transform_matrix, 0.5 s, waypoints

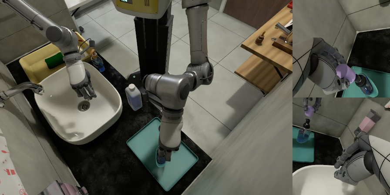R 565 -31 247, 9 18 -98, 83 53 18, 3, tips 17 41 134, 26 60 135, 7 60 135, -11 44 72. L 663 322 229, 0 0 -100, -96 -28 0, 30, tips 15 -28 134, 27 -75 135, 6 -74 135, -11 -46 60. Base. Camera 844 350 856, -47 -22 -85, -36 93 -4
right matrix: -0.556 0.826 0.094 0.565 0.825 0.534 0.185 -0.031 0.102 0.180 -0.978 0.247; gripper: 0.003; thumb: 0.017 0.041 0.134; index: 0.026 0.060 0.135; middle: 0.007 0.060 0.135; ring: -0.011 0.044 0.072
left matrix: 0.285 -0.959 0.002 0.663 -0.959 -0.285 0.004 0.322 -0.003 -0.003 -1.000 0.229; gripper: 0.030; thumb: 0.015 -0.028 0.134; index: 0.027 -0.075 0.135; middle: 0.006 -0.074 0.135; ring: -0.011 -0.046 0.060
base: 0.000 0.000 0.000

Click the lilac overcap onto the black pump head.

right matrix: -0.556 0.826 0.094 0.565 0.825 0.534 0.184 -0.031 0.102 0.180 -0.978 0.247; thumb: 0.017 0.041 0.135
left matrix: 0.286 -0.958 0.001 0.663 -0.958 -0.286 0.001 0.319 -0.001 -0.002 -1.000 0.221; gripper: 0.016; thumb: 0.016 -0.054 0.125; index: 0.024 -0.059 0.131; middle: 0.006 -0.062 0.131
